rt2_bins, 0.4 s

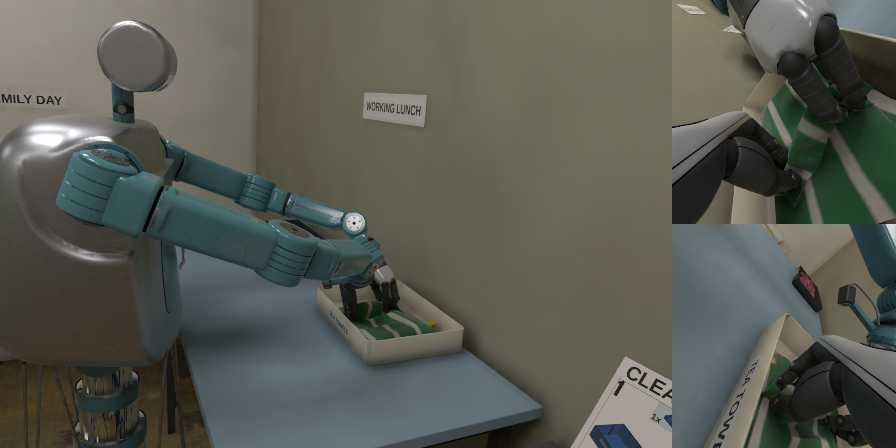R 543 92 30, 13 8 -99, 2 100 9, 0, tips 13 38 124, 19 51 125, 1 50 126. L 645 129 30, 24 3 -97, -34 94 -5, 0, tips 15 -36 126, 20 -52 126, 4 -50 125. Base. Camera 223 -1057 551, 22 94 -24, 97 -22 5

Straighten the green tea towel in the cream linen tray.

0 128 130 128 128 128 128 255 128 125 130 128 131 129 128 131 129 128 130 128 128 128 128 255 127 132 130 128 125 130 128 125 129 128 128 128
